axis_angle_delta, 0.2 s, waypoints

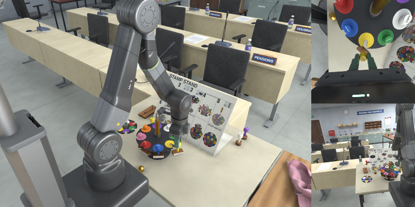R 387 -82 128, 0 0 -100, 94 34 0, 24. Base. Camera -223 -562 850, 59 59 -55, 70 -71 -2

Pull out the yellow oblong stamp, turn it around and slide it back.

position: 0.1 -0.2 0.1; rotation: 0.00 0.00 1.00 22.5; gripper: 0.0
base: 0.0 0.0 0.0
